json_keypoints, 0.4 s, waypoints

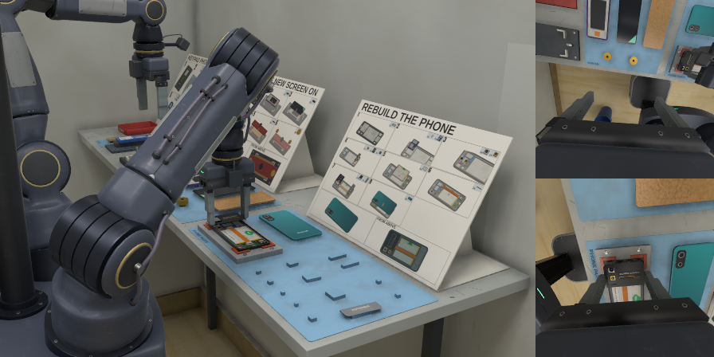R 422 109 41, 0 0 -100, 100 -6 0, 69. L 355 346 241, 0 0 -100, 0 -100 0, 110. Base. Camera -146 -949 515, 51 80 -31, 85 -53 0
{"right": {"points": [421.7, 109.6, 161.1, 377.2, 111.7, 41.0, 466.6, 106.7, 41.1]}, "left": {"points": [355.4, 346.2, 360.8, 355.2, 281.1, 240.8, 355.2, 411.1, 240.8]}, "base": [0.0, 0.0, 0.000]}

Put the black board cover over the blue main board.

{"right": {"points": [422.2, 108.6, 157.1, 380.6, 110.8, 37.1, 464.2, 106.1, 37.2]}, "left": {"points": [355.5, 345.9, 360.8, 355.4, 280.9, 240.8, 355.4, 410.9, 240.8]}, "base": [0.1, 0.2, 0.000]}
